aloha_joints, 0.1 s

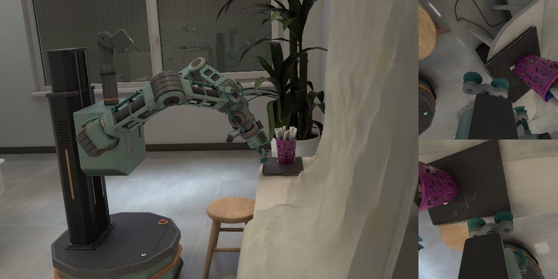R joints 123 15 54 87 49 -11 -14, 666 -96 641, 44 13 -89, 2 -99 -13, 40. L joints 123 16 57 91 50 -9 33, 647 81 640, 44 -15 -89, 61 -68 41, 40. Torso joints 264. Camera 727 -1664 1114, -16 96 -24, 99 15 -6
[2.154, 0.274, 0.994, 1.587, 0.880, -0.149, 0.574, 1.00, 2.155, 0.259, 0.945, 1.516, 0.859, -0.185, -0.244, 1.00, 0.264]

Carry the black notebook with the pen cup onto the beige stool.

[2.151, 0.265, 0.991, 1.569, 0.886, -0.170, 0.568, 1.00, 2.152, 0.253, 0.944, 1.504, 0.861, -0.198, -0.248, 1.00, 0.264]
